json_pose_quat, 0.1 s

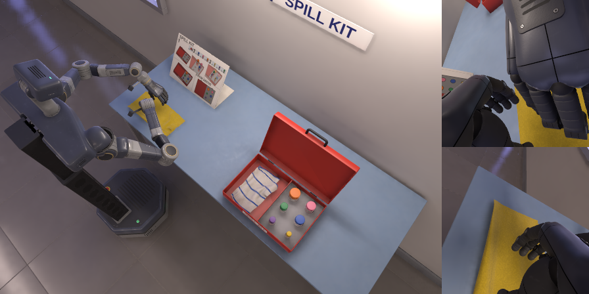R 418 21 898, 0 -1 -100, 31 95 -1, 60, tips 15 9 124, 21 84 126, 4 84 125, -13 85 122, -28 87 110. L 523 36 898, 0 0 -100, -21 98 0, 60, tips 15 -9 124, 21 -84 125, 4 -84 125, -13 -85 122, -28 -86 109. Base. Camera 13 -1032 2393, 31 33 -89, 67 -74 -4
{"right": {"position": [0.418, 0.021, 0.898], "rotation": [0.001, 0.155, 0.988, -0.003], "gripper": 0.060, "thumb": [0.015, 0.009, 0.124], "index": [0.021, 0.084, 0.126], "middle": [0.004, 0.084, 0.125], "ring": [-0.013, 0.085, 0.122], "little": [-0.028, 0.087, 0.110]}, "left": {"position": [0.523, 0.036, 0.898], "rotation": [0.002, 0.104, -0.995, -0.002], "gripper": 0.060, "thumb": [0.015, -0.009, 0.124], "index": [0.021, -0.084, 0.125], "middle": [0.004, -0.084, 0.125], "ring": [-0.013, -0.085, 0.122], "little": [-0.028, -0.086, 0.109]}, "base": [0.000, 0.000, 0.000]}

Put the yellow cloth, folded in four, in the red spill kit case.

{"right": {"position": [0.418, 0.031, 0.897], "rotation": [-0.002, 0.116, 0.993, 0.002], "middle": [0.004, 0.085, 0.125], "little": [-0.028, 0.086, 0.109]}, "left": {"position": [0.532, 0.024, 0.897], "rotation": [-0.001, 0.056, -0.998, 0.001]}}
